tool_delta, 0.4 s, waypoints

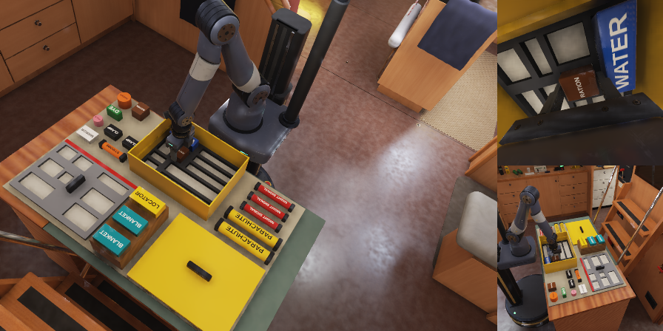R -46 1138 816, 1 100 0, 52 -1 85, 62. Base. Camera 1191, 16 81 56, 98 -19 0

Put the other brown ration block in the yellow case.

R514504428 B500500500
